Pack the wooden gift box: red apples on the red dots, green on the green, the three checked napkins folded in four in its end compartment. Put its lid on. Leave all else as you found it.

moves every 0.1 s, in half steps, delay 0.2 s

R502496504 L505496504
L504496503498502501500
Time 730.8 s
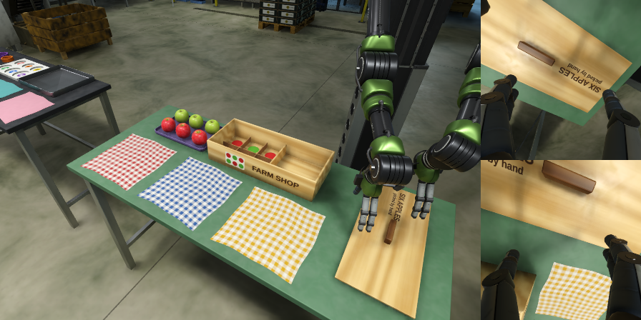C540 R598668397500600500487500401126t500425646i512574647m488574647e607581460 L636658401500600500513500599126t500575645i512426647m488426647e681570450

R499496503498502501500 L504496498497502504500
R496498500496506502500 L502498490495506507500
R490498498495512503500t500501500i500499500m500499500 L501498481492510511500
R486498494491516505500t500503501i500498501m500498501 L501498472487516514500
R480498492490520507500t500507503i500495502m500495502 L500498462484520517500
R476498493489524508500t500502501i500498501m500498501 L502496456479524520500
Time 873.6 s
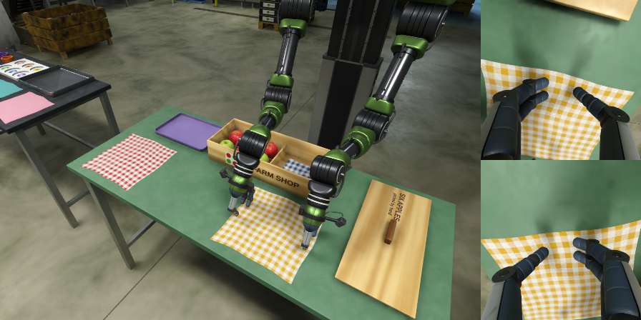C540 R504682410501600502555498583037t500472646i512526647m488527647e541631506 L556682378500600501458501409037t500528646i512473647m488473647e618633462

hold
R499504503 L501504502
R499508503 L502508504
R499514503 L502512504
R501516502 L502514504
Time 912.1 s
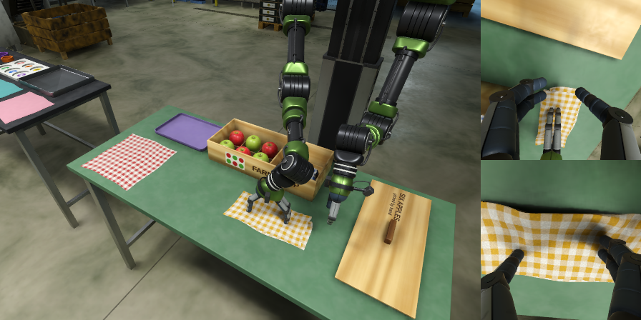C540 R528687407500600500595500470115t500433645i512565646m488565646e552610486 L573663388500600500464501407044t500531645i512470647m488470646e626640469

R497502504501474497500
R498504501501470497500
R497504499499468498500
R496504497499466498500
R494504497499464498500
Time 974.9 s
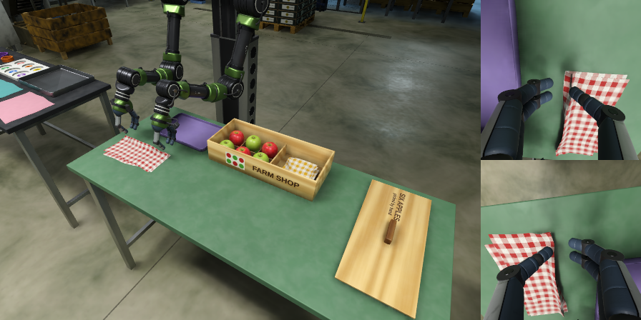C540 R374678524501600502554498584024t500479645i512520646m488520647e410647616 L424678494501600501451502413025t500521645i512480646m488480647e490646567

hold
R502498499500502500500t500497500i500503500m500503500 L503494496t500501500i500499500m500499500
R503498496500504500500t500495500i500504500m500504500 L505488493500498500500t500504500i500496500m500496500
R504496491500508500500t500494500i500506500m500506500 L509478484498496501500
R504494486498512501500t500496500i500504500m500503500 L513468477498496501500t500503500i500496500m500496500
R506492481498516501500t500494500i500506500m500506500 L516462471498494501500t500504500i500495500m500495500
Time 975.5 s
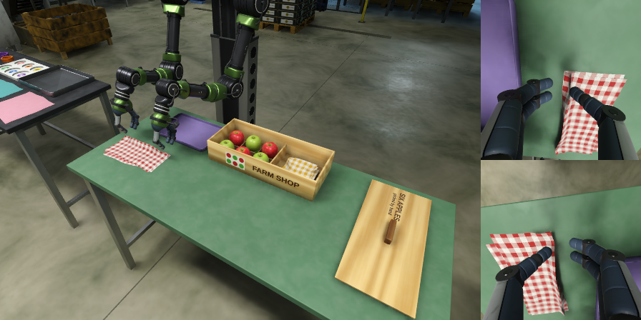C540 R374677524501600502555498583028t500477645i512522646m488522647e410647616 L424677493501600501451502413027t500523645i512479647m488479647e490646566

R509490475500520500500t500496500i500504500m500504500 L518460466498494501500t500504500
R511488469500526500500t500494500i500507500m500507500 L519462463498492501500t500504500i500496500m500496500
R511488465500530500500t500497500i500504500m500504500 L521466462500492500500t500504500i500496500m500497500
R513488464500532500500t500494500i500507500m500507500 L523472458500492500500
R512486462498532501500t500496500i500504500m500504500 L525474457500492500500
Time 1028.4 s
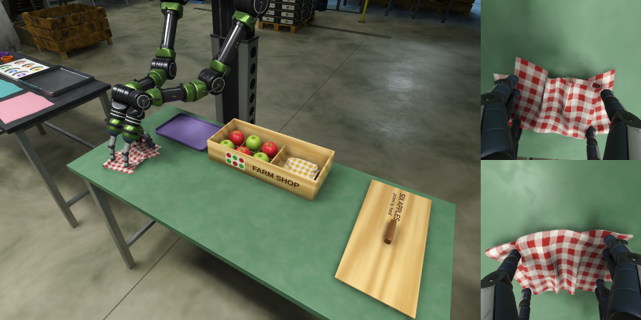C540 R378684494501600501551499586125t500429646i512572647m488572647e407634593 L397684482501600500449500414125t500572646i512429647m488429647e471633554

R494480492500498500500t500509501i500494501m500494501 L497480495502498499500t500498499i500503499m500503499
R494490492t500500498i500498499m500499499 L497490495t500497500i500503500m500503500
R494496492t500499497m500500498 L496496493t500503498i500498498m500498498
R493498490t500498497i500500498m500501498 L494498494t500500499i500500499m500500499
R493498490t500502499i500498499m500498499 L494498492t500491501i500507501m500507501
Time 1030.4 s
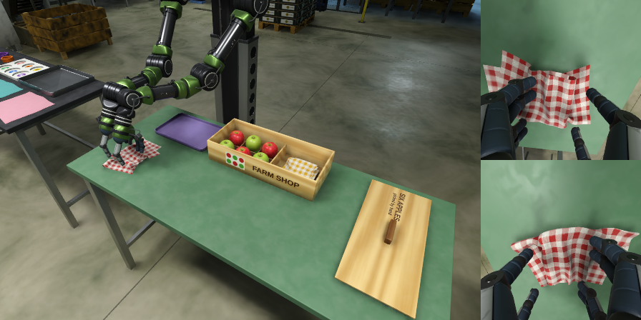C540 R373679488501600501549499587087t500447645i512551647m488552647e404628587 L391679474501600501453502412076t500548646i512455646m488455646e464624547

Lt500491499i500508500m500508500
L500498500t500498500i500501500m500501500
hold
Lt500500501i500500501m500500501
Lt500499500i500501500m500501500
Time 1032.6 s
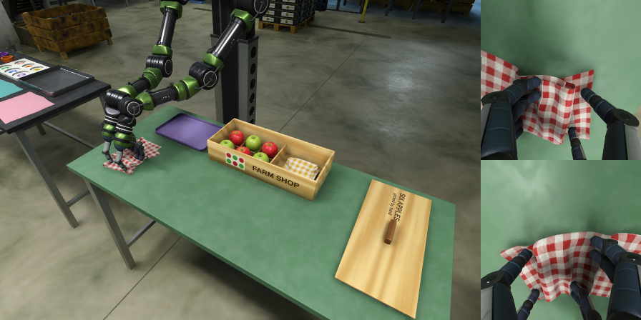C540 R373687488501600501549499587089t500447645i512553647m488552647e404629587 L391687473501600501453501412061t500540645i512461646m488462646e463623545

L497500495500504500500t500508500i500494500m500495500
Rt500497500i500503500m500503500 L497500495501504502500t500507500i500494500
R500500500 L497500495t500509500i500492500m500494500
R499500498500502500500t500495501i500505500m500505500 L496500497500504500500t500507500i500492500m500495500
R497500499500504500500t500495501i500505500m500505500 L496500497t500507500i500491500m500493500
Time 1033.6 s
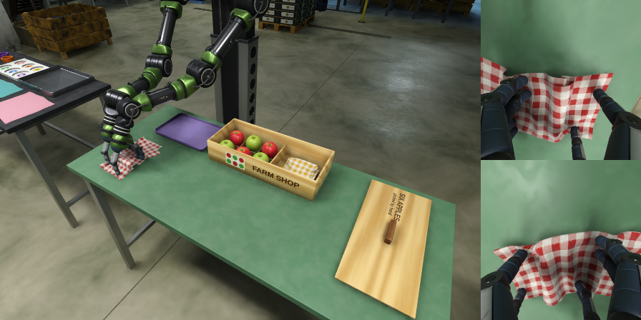C540 R372687488501600501551499586105t500438646i512560647m488560647e404628586 L388687471501600501448501414100t500560645i512441646m488446647e461619543

R495500498500504500500t500496500 L496498497500504500500t500504500i500500501m500495500
R496500497500504500500t500495500i500505500m500504500 L496498497t500505500i500500501m500493500
R496500497 L498498496i500501501m500494500
R496500497500504500500t500496500i500504500m500505500 L497498495500502500500t500504500i500498500m500494499
R496500497m500503500 L497498495m500498500
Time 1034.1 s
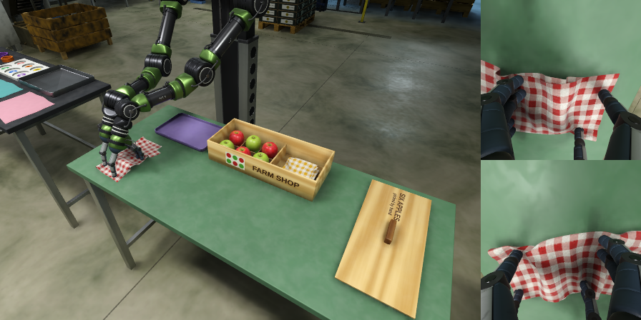C540 R371687487501600500554499584118t500430645i512566647m488565647e403627585 L387687469501600501447501415115t500569644i512436646m488437647e460617542

R496498497t500497500i500503500m500505500 L496498497t500504500i500496500m500497500
R496498497500502500500i500503500 L496498497500502500500
Rt500497500i500505500m500505500 L496498497t500503501i500496500m500496500
R497498499500504500500i500503500m500502500 L498498496t500502501i500497500
R497500499 L499498498
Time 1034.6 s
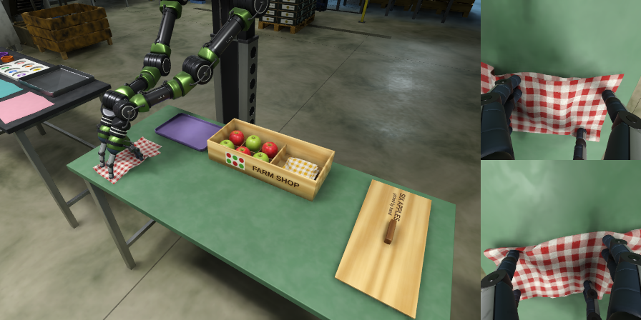C540 R370687486501600500555499583126t500425645i512571647m488572647e403626584 L386687468501600501445501416126t500574644i512431646m488431646e458614540

R497500499 L502498499
Rt500501500 Lt500499500
Lt500498500
Rt500502500
Lt500498501
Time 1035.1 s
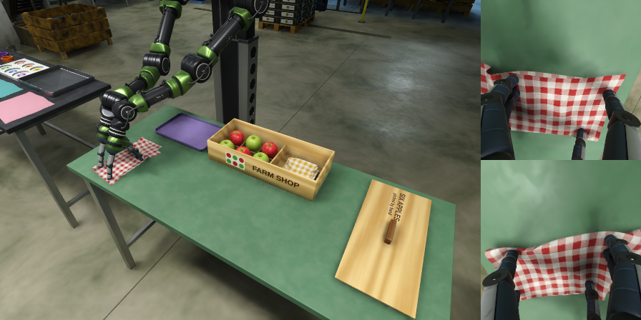C540 R370687485501600500557499582126t500423645i512573647m488574647e403625583 L385687467501600501445501416126t500575645i512429646m488429646e457612539

Lt500498501
Rt500502501i500499500 Lt500497501
Rm500499500
L500500504500498500500
Rt500502501 L498500505500494500500
L498498505500492500500
Rt500502501 L498498508500492500500
L499498507500492500500
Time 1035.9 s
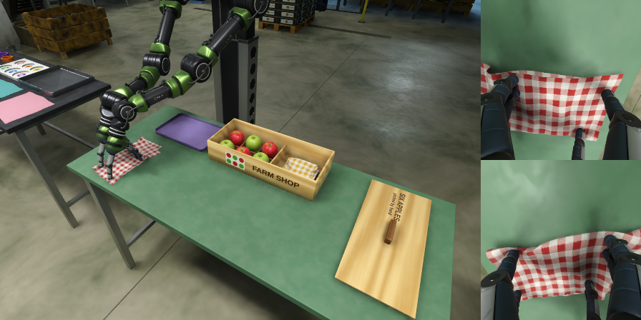C540 R370687485501600500557500582126t500425645i512573647m488573647e403625583 L385687467500600500446500416126t500573646i512429646m488429646e457612539

R501498502t500502501 L498498505502492499500
R502494504 Lt500498500
R502490504t500502501 L500498504
R501482502 L503494505500498500500
R501474502t500503500i500498500m500497500 L503488505t500499501
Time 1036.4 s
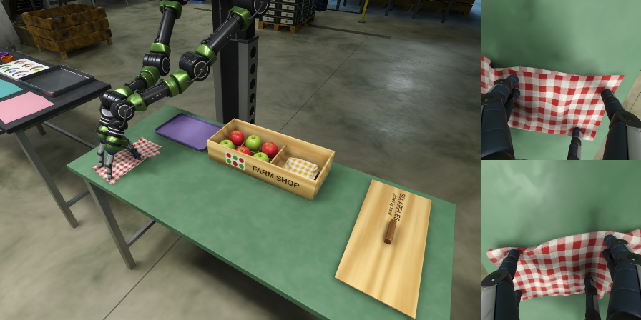C540 R370687485501600500557500582126t500426646i512573647m488573647e403625583 L384687468500600501451501413126t500572646i512429646m488429646e455610539

R502470504t500508502i500493502m500493502 L506480506500500500500
R502470504t500515504i500487504m500487504 L506472506t500499500i500501500m500501500
R503472505t500501499i500499500m500499500 L507468510500502500500t500493502i500506502m500506502
R503472505t500502500i500498500m500497500 L510466511500502500500t500498499i500504500m500504500
R503480505t500494497i500504498m500504498 L513468516500504500500t500498501i500503501m500503501
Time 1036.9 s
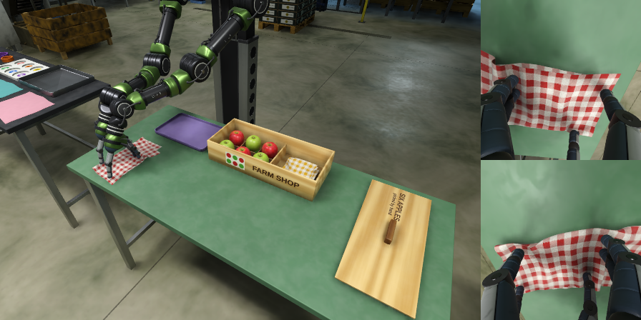C540 R370682485501600500557499582114t500435648i512566648m488566648e403625584 L384685468501600501452501412125t500571646i512429646m488429646e456612540

R505488504501498502500t500499498i500500498m500500498 L517470518500504500500t500490502i500508502m500508502
R505496504t500500498i500499498m500499498 L517478520500506500500t500497499i500504499m500504499
R505498504t500502499i500497499m500497499 L517488520500506500500t500500498i500502499m500502499
R503498505500498500500t500504500i500496500m500496500 L519496524502506499500t500501498i500501499m500501499
R504498507t500504500i500495500m500495500 L519498524502506499500t500497499i500503499m500503499
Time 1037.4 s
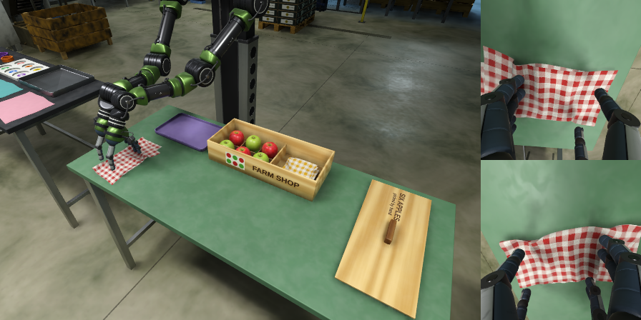C540 R370679486500600501556499583113t500434646i512565647m488565647e403626584 L386679471500600500449500414107t500562648i512438648m488438648e460619543

R504498507t500504500i500495500m500495500 L522498525500508500500t500496500i500504500
R504498507t500504500i500495500m500495500 L523500526500508500500t500495500i500504500m500504500
R506498506500498500500t500504500i500495500m500495500 L523498526500508500500t500495500i500505500m500505500
R506498506t500504500i500495500m500495500 L523498526500508500500t500495500m500505500
R506498506502498499500t500504500i500495500m500495500 L521498527500508500500t500495500i500505500m500505500
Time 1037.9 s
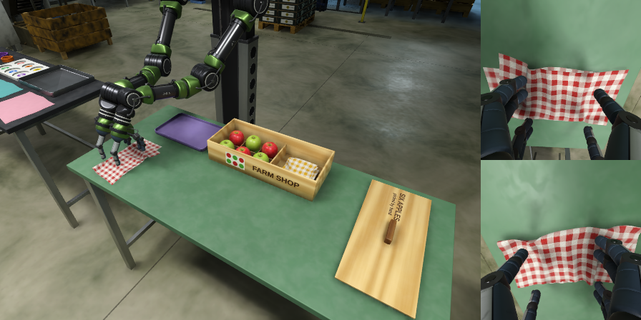C540 R371679487500600501555499583101t500440646i512559647m488558647e403627585 L391678476501600501445501417102t500560646i512441647m488441646e465626548

R504500507t500508500i500495500m500495500 L520498525500506500500t500496500
R504498507500498500500t500504500i500495500m500495500 L519498524502506499500t500487501i500510501m500510501
R504498507500498500500t500504500i500495500m500495500 L519500524502506499500t500495500i500505500m500505500
R504498507t500504500i500495500m500495500 L517500520500506500500t500496500i500504500m500505500
R504498507t500508500i500495500m500495500 L517498518500506500500t500497500i500502500m500502500
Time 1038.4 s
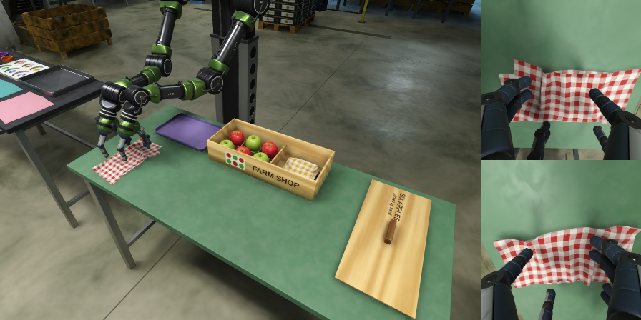C540 R371679488501600501554499584086t500448646i512551646m488551646e404627586 L395678481501600501440501420085t500551646i512449647m488449647e470632552

R504498507500498500500t500504500i500495500m500495500 L513498516t500488499i500509500m500509500
R506498506t500504500i500495500m500495500 L512498514t500496500i500504500m500505500
Rt500505500i500495500m500495500 L508500511500502500500t500498500i500504500m500505500
R503498505i500495500m500495500 L506500508i500502500
R503498505t500505500i500495500m500495500 L503498505500502500500
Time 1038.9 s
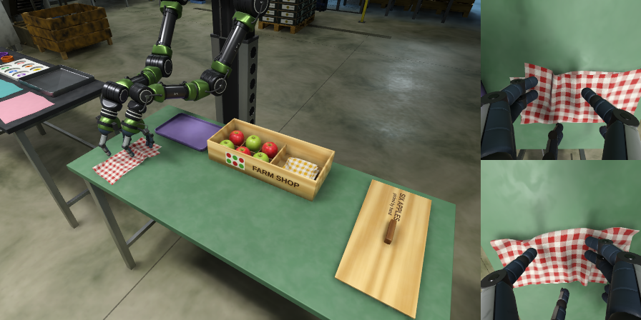C540 R372679489501600502553498585073t500454646i512544646m488543646e404628587 L398678485501600501438501422065t500540646i512458647m488458647e473635555

R503500505500498500500t500505500i500495500m500495500
Rt500505500i500495500m500495500
R502498504t500505500i500495500m500495500
R502498504t500502499i500498500m500498500
Rt500511498i500492499m500492499
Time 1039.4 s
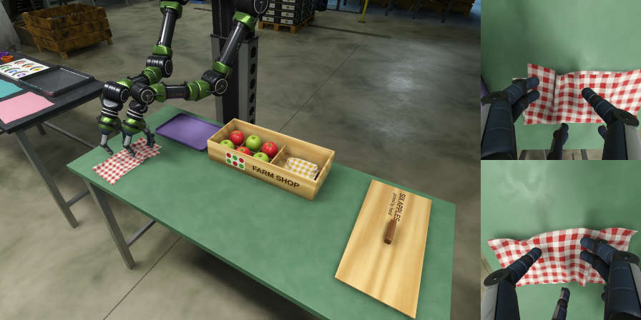C540 R373679490501600502552498585059t500461646i512538646m488537646e404629587 L399678486501600501437501423065t500541646i512459647m488460647e474636555

Rt500504500i500497500m500497500
Rt500510498i500492499m500492499
Rt500502500i500498500m500499500
R501502502t500498501i500500501 L501502502
R501510502i500502501m500502501 L501510502
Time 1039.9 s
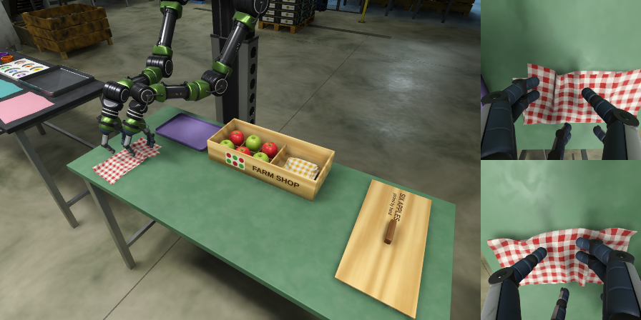C540 R373679490501600502552498585042t500470645i512530646m488530646e404629588 L399678486501600501437502423065t500541646i512459647m488460647e474636555

R501520502t500497501 L501522502
R502530504 L503534501
R502532504 L503538501
R501528502 L503532501
R501520502 L501524502
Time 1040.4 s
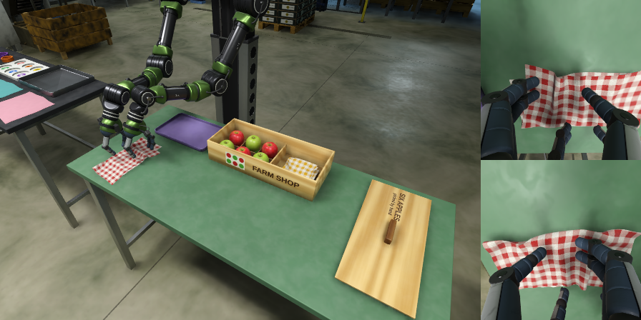C540 R373682490501600502552498585044t500469646i512530647m488530647e404629588 L399682486501600501437502423065t500541646i512459647m488460647e474636555

R501512502 L501516502
R501508502
L502504504
hold
L501502502
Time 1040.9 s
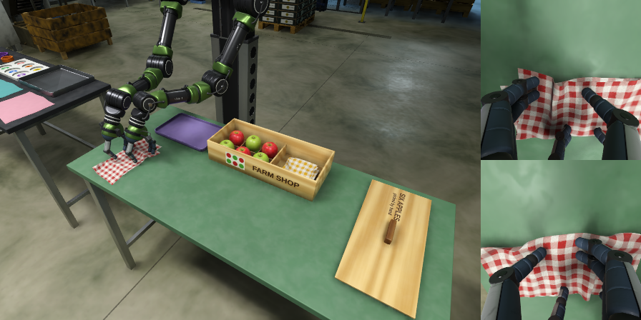C540 R373687490501600502552498585044t500469646i512530647m488530647e404629588 L399687485501600501437502423065t500541646i512459647m488460647e474636556

hold
hold
L500502504500496500500t500502500i500498500m500497500
L499502507500490500500t500505499i500496499m500495499
L498502510500488500500t500506499m500494499
R502502504 L498502510500486500500t500506500i500497500m500494500
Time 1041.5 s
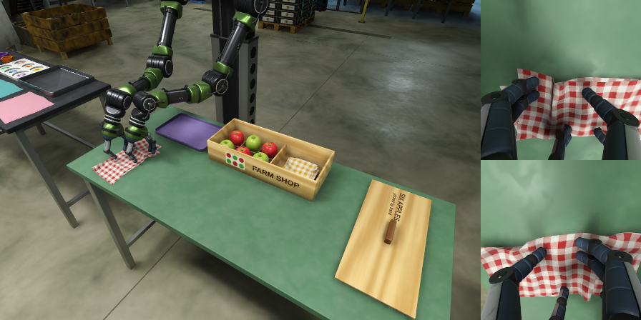C540 R373687490500600501552499585044t500469645i512530647m488530647e404629588 L399687486501600501438501422066t500542646i512459647m488459647e475636556

L498500510500488500500t500506500i500497500m500494500
L498500510500488500500t500506500i500495500m500493500
L499500512500488500500t500505500i500495500m500494500
Rt500499500 L499500512500488500500t500506500i500493500m500493500
L499500512500490500500i500494500
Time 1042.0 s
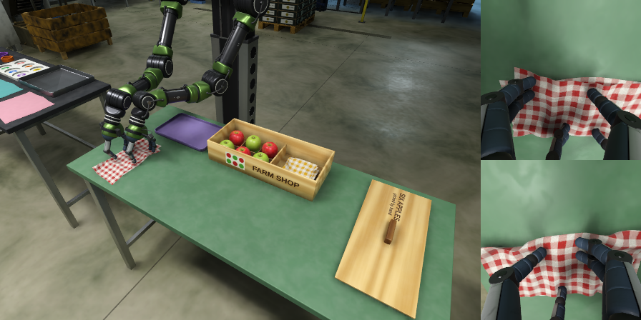C540 R373687490500600501552499585044t500469645i512530647m488530647e404629588 L398687487500600501445501416082t500551645i512453646m488451646e474637557

L498500510500490500500t500506500i500492500m500494500
L498500510500490500500
Rt500499501 L498500510500490500500t500506500i500493500m500494500
L498500510500492500500i500495500m500496500
L498500510500492500500t500506499i500493499m500495499
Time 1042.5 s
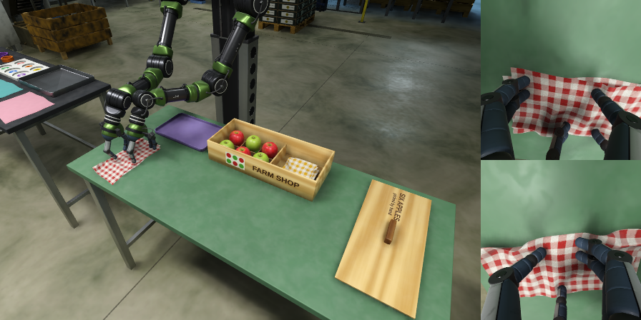C540 R373687490500600501552499585044t500469645i512530647m488530647e404629588 L398687490500600501452501412096t500557645i512445647m488444646e474637558

L498500510500492500500
L498500508500492500500m500497500
Lt500499500i500499500m500500501
L499498503t500492501i500506501m500506501
Rt500499500 Lt500486502i500511501m500511501
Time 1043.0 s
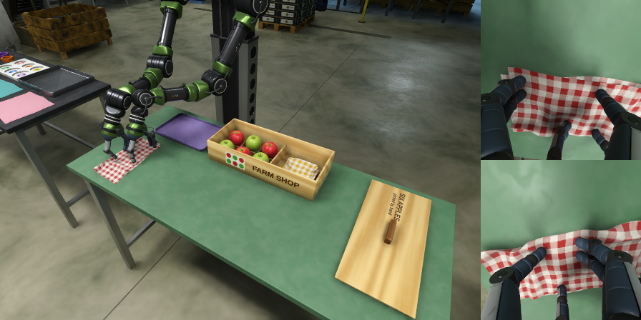C540 R373687490500600501552499585044t500469646i512530647m488530647e404629588 L397687491500600501458501409107t500563645i512439646m488438646e473637559

Lt500482501i500514501m500515501
L501500502t500488501
Lt500493500i500507500
Lt500496499i500505499m500506499
hold
